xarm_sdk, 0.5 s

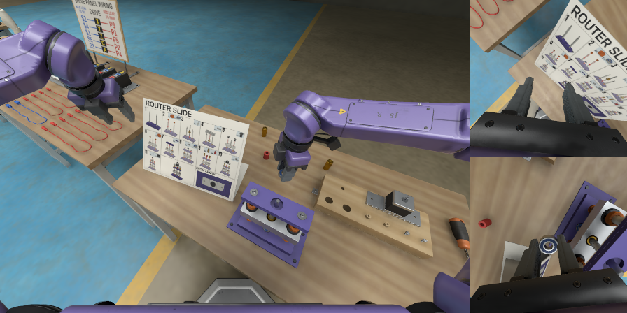R 432 -146 202, 1 0 -100, -99 -11 -1, 30. L 545 331 315, 34 6 -94, 18 -98 0, 51. Base. Head 0 50. Camera 127 0 637, 64 0 -77, 0 -100 0
right.set_servo_cartesian([432.2, -146.0, 202.5, -179.2, 0.0, -83.8])
right.set_gripper_position(273)
left.set_servo_cartesian([545.5, 330.5, 314.8, -179.9, -20.0, 10.1])
left.set_gripper_position(458)
base.move(0.0, 0.0, 0.0)
head.move(-0.1, 50.0)

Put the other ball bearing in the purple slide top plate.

right.set_servo_cartesian([338.4, -111.3, 282.3, -179.7, 0.2, -79.3])
right.set_gripper_position(220)
left.set_servo_cartesian([545.4, 330.5, 314.9, -179.8, -20.0, 10.1])
